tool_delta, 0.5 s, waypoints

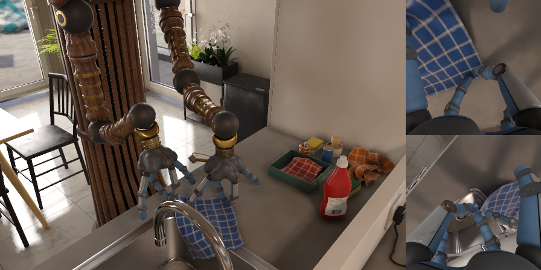R -129 722 899, 25 94 -24, 75 -34 -57, 0, tips 0 -10 176, 116 0 177, -2 8 175, -115 0 177. L 55 757 930, 0 100 0, -49 0 87, 15, tips 0 17 179, 144 0 159, 0 -17 179, -143 0 161. Base. Camera 1686, -1 48 88, 100 3 0

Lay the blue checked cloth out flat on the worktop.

R520512507501500496500t500515490i500500500m502478485r499500500 L471518502500500485503t500502500i501500499m500499501r496500496 B500500500
